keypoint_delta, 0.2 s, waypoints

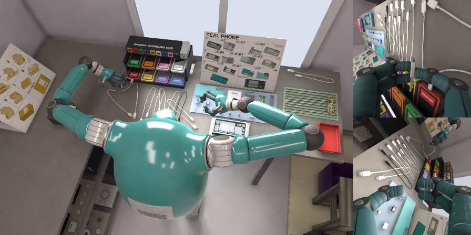R 21 1171 697, -79 49 37, -22 -79 58, 21, tips 0 -21 130, 12 17 131, -12 17 131. L -408 1239 881, 71 68 -16, -67 73 14, 1, tips 0 10 128, 12 -8 130, -12 -7 130. Base. Camera 1348, -8 88 47, 100 9 0

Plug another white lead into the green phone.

R462517513488475519500481513t500501499i500499499m500499499 L494510487534468513524471517t500489493i500510494m500510494
